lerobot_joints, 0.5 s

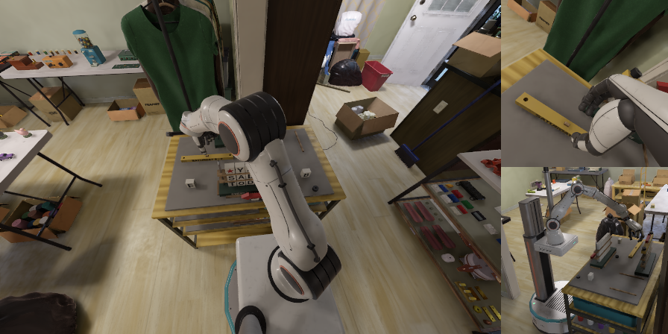R joints -32 33 93 -52 34 58, 681 329 128, -1 -1 -100, 100 -2 -1, 51, tips 21 30 177, 33 102 178, 9 102 178, -14 57 94, -31 55 85. Torso joints 540. Base. Head -6 53. Camera 16 150 798, 60 -7 -80, -11 -99 0
{"j1.pos": -32.4, "j2.pos": 33.2, "j3.pos": 93.3, "j4.pos": -51.6, "j5.pos": 33.6, "j6.pos": 58.4, "grip.pos": 37, "thumb_x.pos": 21.4, "thumb_y.pos": 30.4, "thumb_z.pos": 176.8, "index_x.pos": 33.4, "index_y.pos": 102.4, "index_z.pos": 177.7, "middle_x.pos": 9.1, "middle_y.pos": 102.3, "middle_z.pos": 177.8, "ring_x.pos": -13.8, "ring_y.pos": 56.7, "ring_z.pos": 94.1, "little_x.pos": -30.6, "little_y.pos": 55.0, "little_z.pos": 84.9, "t1.pos": 539.6, "forward.pos": 0.0, "left.pos": 0.0, "turn_left.pos": 0.0, "pan.pos": -6.2, "tilt.pos": 53.0}

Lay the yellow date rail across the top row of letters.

{"j1.pos": -32.8, "j2.pos": 37.7, "j3.pos": 91.5, "j4.pos": -56.7, "j5.pos": 31.0, "j6.pos": 65.5, "grip.pos": 37, "thumb_x.pos": 20.8, "thumb_y.pos": 30.4, "thumb_z.pos": 176.4, "index_x.pos": 33.4, "index_y.pos": 102.4, "index_z.pos": 177.7, "middle_x.pos": 9.1, "middle_y.pos": 102.3, "middle_z.pos": 177.8, "ring_x.pos": -13.9, "ring_y.pos": 57.2, "ring_z.pos": 93.6, "little_x.pos": -30.3, "little_y.pos": 55.1, "little_z.pos": 85.0, "t1.pos": 539.7, "forward.pos": 0.0, "left.pos": 0.2, "turn_left.pos": 0.0, "pan.pos": -6.2, "tilt.pos": 53.0}
